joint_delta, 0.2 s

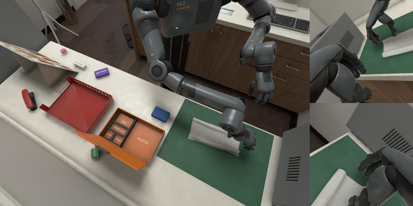R joints 55 9 -47 61 52 -55 -11, 663 93 67, 1 1 -100, 54 84 1, 56, tips 17 11 124, 27 83 125, 6 83 125, -16 83 121. L joints -4 55 -24 134 14 -62 48, 498 227 129, 18 -3 -98, -98 10 -18, 32, tips 17 -23 123, 26 -71 125, 6 -71 124, -15 -71 121. Torso joints 797. Base. Camera 747 -298 800, -45 5 -89, 22 97 -5

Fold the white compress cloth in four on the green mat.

R519463493412511538475501t500500500i500500500m500500500r500500500 L500500500500500500500501t500500500i500501500r500501500 B500500500
